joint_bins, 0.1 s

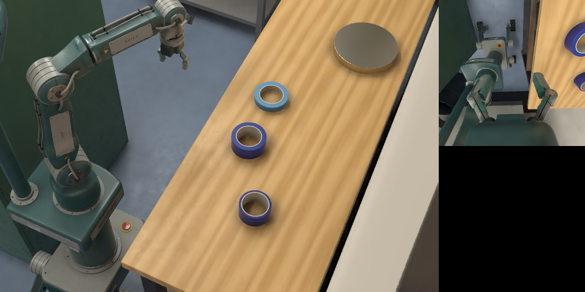R joints 33 -2 87 0 94 -33, 340 -207 237, 0 0 -100, 0 -100 0, 62. Base. Camera -717 -837 1570, 52 24 -82, 42 -91 1

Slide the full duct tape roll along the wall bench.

137 133 128 128 123 119 145 128 128 128
